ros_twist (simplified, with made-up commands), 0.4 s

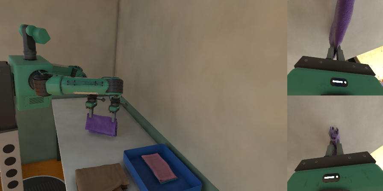R 567 -225 162, -8 -7 -99, -75 -66 11, 10. L 446 -79 163, -4 -3 -100, -76 -65 5, 10. Base. Camera -205 -1481 889, 61 73 -32, 79 -61 11

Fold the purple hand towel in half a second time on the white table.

right_twist: {linear: {x: -0.052, y: -0.048, z: -0.002}, angular: {x: -0.18, y: 0.22, z: 0.00}}
right_gripper: {position: 0.005}
left_twist: {linear: {x: -0.055, y: -0.048, z: -0.002}, angular: {x: -0.09, y: 0.12, z: 0.00}}
left_gripper: {position: 0.005}
cmd_vel: {linear: {x: 0.000, y: 0.000}, angular: {z: 0.000}}
